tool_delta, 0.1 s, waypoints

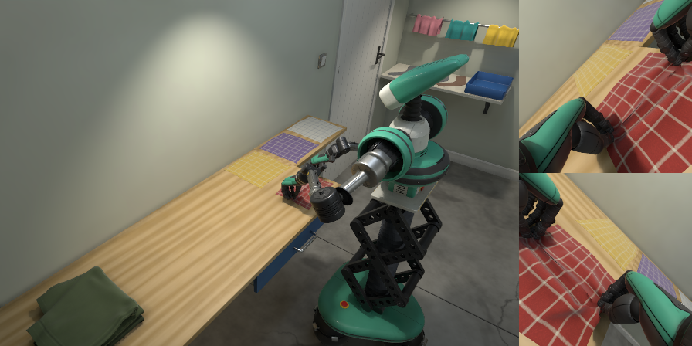R 292 1047 1540, -1 100 0, -90 0 44, 0, tips 13 47 122, 21 50 125, 3 51 125, -12 47 122, -28 49 109. L 164 1048 1380, 0 100 0, 64 0 -77, 0, tips 15 -38 125, 22 -51 126, 6 -49 126, -12 -47 122, -28 -49 109. Base. Camera 1924, 1 56 83, 100 -1 0

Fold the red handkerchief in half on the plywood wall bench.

R498501476499499500500t508533480i498480489m502490495r500500500l500500500 L499499475500500500500t506458476i496525487m499512493r500499500l500500500 B500500500
